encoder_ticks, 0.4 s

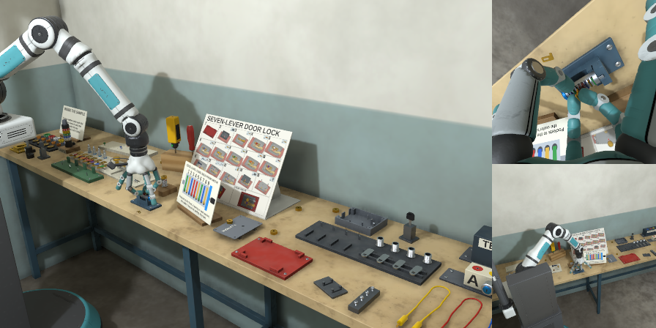R joints 69 50 95 0 35 -59, 264 -522 50, 0 0 -100, 99 -17 0, 11, tips 0 -13 132, 105 -34 135, 8 11 132, -8 11 132, -105 -34 135. Torso joints 748. Base. Camera -876 -1740 750, 77 53 -35, 55 -83 -5
2829,2620,3127,2046,2446,1382,11,0,-13,132,105,-34,135,8,11,132,-8,11,132,-105,-34,135,748,0,0,2048

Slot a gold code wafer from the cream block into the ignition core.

2827,2617,3132,2046,2444,1384,11,0,-13,131,105,-34,135,8,11,132,-8,12,131,-105,-34,135,748,0,0,2048
